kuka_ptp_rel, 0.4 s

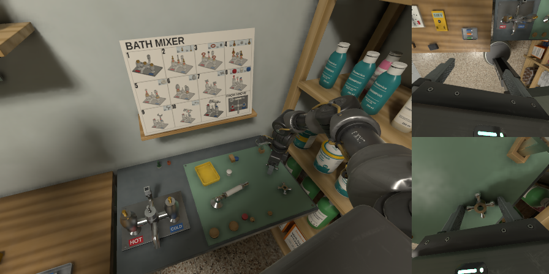R joints 72 51 -122 53 -45 15 -110, 492 -593 14, 0 0 -100, 54 -84 0, 76. L joints 153 36 -122 122 -72 45 146, 400 271 531, 0 0 -100, -39 -92 0, 110. Torso joints 924. Base. Head -27 43. Camera 123 -38 760, 65 -33 -69, -46 -89 0

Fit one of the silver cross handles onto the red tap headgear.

R: PTP_REL {A1 -0.06, A2 -0.07, A3 -0.03, A4 -0.17, A5 0.00, A6 0.16, A7 -0.05}
R: GRIP(50.7)
